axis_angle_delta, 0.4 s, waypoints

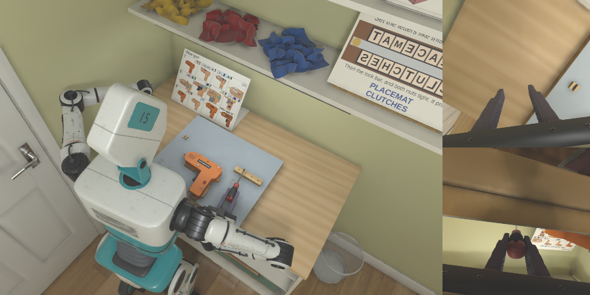R 359 -246 69, 99 2 -11, -2 100 0, 33. L 515 270 92, 0 0 -100, 53 -85 0, 55. Base. Camera -336 -453 1342, 56 22 -79, 42 -91 4

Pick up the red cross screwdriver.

right position: 9.3 -0.9 2.6; rotation: 0.03 1.00 -0.01 10.2; gripper: 2.2
left position: 0.0 0.0 0.0
base: 0.0 0.0 0.0
